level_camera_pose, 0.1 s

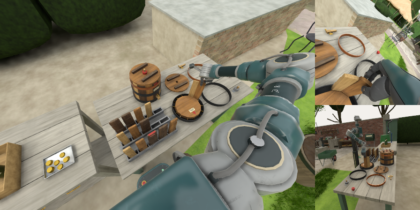R 329 621 576, 1 100 2, 64 -2 77, 9, tips 15 34 124, 23 59 125, 6 57 126, -10 43 56, -22 42 51. Base. Head -31 58. Camera 836, 0 85 53, 100 0 0
R582655394501600502564498577009t500500500i500500500m500500500r500500500l500500500 B500500500 E500500

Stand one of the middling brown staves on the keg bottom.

R583659394501600502564498576000t501523491i499489496m499487493l501499501
